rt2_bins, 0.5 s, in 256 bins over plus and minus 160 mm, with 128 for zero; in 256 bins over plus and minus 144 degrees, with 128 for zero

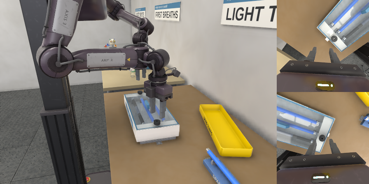R 292 -202 124, 0 0 -100, 43 -90 0, 44. L 310 184 149, 0 0 -100, -77 -64 0, 44. Base. Camera 98 -844 483, 17 91 -38, 98 -20 -3

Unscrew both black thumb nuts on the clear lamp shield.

0 128 127 128 128 128 128 153 115 89 112 128 128 81 153 128 128 128
